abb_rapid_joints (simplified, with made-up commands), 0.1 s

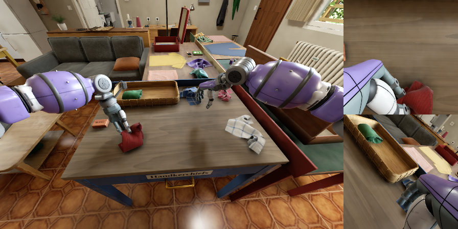R joints 105 52 -77 93 70 -56 19, 611 -200 908, 0 0 -100, 91 42 0, 52, tips 15 13 124, 21 80 125, 4 81 125, -13 81 121. L joints 116 37 -103 70 111 -82 65, 509 158 848, -68 -49 -54, -44 -32 84, 5, tips 15 -32 125, 21 -51 126, 4 -53 125, -12 -48 122. Torso joints 384. Base. Head -5 45. Camera 182 -7 1266, 70 -6 -71, -9 -100 0
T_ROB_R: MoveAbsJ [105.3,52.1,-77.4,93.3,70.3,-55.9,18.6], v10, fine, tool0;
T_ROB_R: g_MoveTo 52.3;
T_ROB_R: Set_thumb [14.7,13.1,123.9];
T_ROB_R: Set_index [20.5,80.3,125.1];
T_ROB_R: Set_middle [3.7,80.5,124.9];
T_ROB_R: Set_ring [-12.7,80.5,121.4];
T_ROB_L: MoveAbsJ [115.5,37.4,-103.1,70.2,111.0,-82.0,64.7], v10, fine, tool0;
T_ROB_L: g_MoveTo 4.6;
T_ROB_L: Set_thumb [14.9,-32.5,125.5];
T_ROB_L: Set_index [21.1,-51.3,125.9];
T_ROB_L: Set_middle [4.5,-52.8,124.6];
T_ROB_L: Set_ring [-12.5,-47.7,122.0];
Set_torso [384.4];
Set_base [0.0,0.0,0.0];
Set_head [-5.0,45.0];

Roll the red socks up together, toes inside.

T_ROB_R: g_MoveTo 52.8;
T_ROB_R: Set_thumb [14.7,13.2,123.9];
T_ROB_R: Set_index [20.9,80.7,125.1];
T_ROB_R: Set_ring [-13.2,80.2,122.0];
T_ROB_L: MoveAbsJ [115.3,38.1,-103.4,71.3,109.8,-81.1,65.1], v50, fine, tool0;
T_ROB_L: g_MoveTo 0.0;
T_ROB_L: Set_thumb [17.2,-55.2,117.8];
T_ROB_L: Set_index [19.6,-37.2,119.9];
T_ROB_L: Set_middle [4.7,-49.1,123.5];
T_ROB_L: Set_ring [-12.3,-46.8,121.1];
Set_head [-5.0,45.2];
